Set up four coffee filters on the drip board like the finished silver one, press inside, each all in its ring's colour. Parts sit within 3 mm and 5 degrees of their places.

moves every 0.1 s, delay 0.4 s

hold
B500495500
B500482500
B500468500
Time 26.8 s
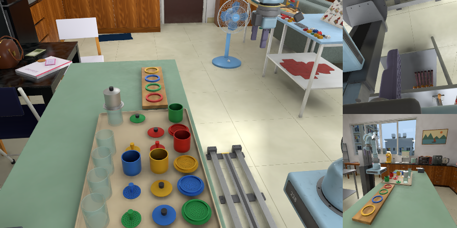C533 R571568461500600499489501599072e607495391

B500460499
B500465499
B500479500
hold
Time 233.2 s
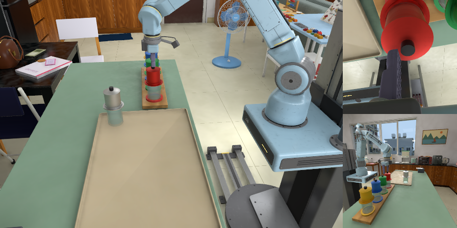C533 R481603508500600500490500599072e553514500

R536489504
R523501503
R512509502
R504508501
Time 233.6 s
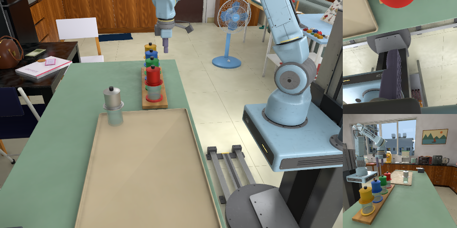C533 R496589510499600500490500600072e569504494

R501503500
hold
hold
hold
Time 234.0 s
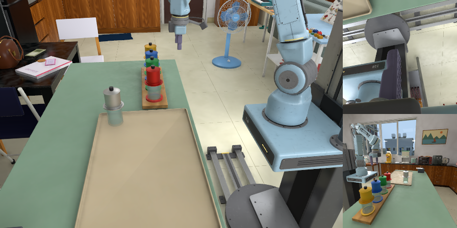C533 R507588512499600500490500599072e577500491

hold
hold
hold
hold
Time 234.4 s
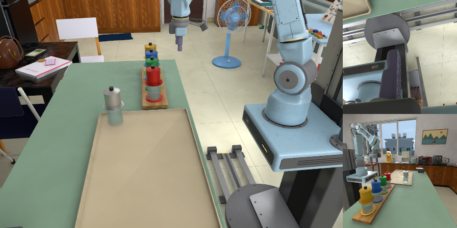C533 R507588512500600500490500599072e577500491

hold
hold
hold
hold
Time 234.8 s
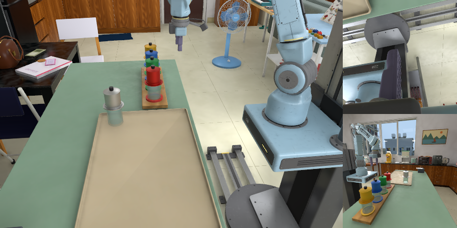C533 R507588512500600500490500599072e577500491

done
